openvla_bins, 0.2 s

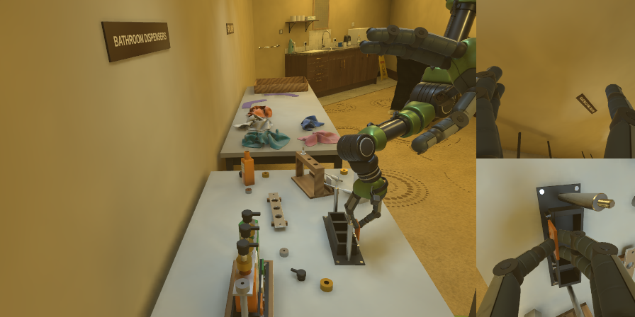R 352 187 965, -14 91 38, -99 -17 3, 0, tips 0 -8 145, 12 8 146, -12 8 146. L 193 -85 398, -97 21 -12, 23 91 -35, 126, tips 0 75 145, 12 -74 147, -12 -74 147. Base. Camera 653, -7 -93 -37

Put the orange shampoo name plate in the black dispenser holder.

127 131 130 127 129 128 0 128 128 128 128 128 128 128 128 128 128 128 128 128 128 128 255 128 128 128 128 128 128 128 128 128 128 128 128
